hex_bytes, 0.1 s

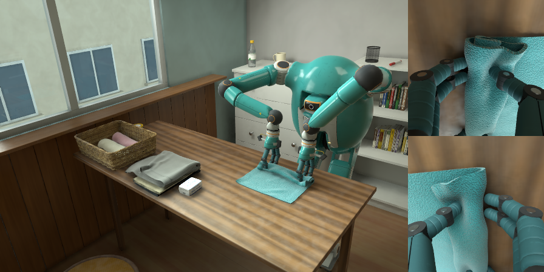R 269 778 1394, -9 99 -10, 70 14 70, 31, tips 0 -29 144, 12 20 146, -12 19 146. L 397 778 1268, -9 99 -8, -69 -12 -71, 29, tips 0 27 145, 12 -19 147, -12 -19 147. Base. Camera 1557, -2 40 92, 100 6 0

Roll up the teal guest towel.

8007FC8028147FC802C478008008008007E97FF8007F47FF8028088047F180A803CA280080080080080F801800810801800800800
